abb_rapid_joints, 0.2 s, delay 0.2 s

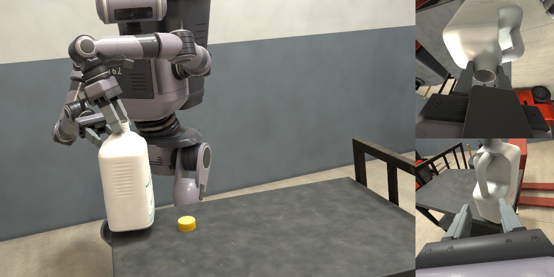R joints 35 4 -47 101 -139 49 -9, 462 137 209, 40 86 -31, 91 -42 0, 52. L joints 108 19 -105 52 -86 107 133, 565 271 286, -8 34 -94, -97 -26 -1, 41. Torso joints 339. Camera 1406 915 536, -87 -41 -28, -41 91 -7
T_ROB_R: MoveAbsJ [35.0,3.6,-47.1,101.4,-138.6,48.9,-8.6], vmax, fine, tool0;
T_ROB_R: g_MoveTo 52.0;
T_ROB_L: MoveAbsJ [107.5,19.4,-105.1,52.2,-86.5,107.2,133.5], vmax, fine, tool0;
T_ROB_L: g_MoveTo 40.5;
Set_torso [339.1];

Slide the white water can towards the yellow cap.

T_ROB_R: MoveAbsJ [34.8,3.7,-47.0,101.9,-138.7,49.0,-8.4], vmax, fine, tool0;
T_ROB_L: MoveAbsJ [105.8,18.5,-105.6,52.7,-86.6,105.8,136.2], vmax, fine, tool0;
T_ROB_L: g_MoveTo 30.0;
